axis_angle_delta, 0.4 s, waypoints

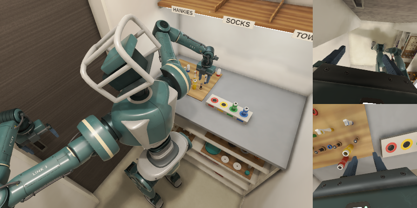R 77 -543 139, 1 0 -100, -99 -11 -1, 46. L 311 402 251, 0 0 -100, 0 -100 0, 110. Base. Camera -375 241 943, 51 -40 -76, -69 -72 -9

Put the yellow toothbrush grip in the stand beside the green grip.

right position: 6.7 0.0 -1.5
left position: 0.0 0.0 0.0
base: 0.0 0.0 0.0
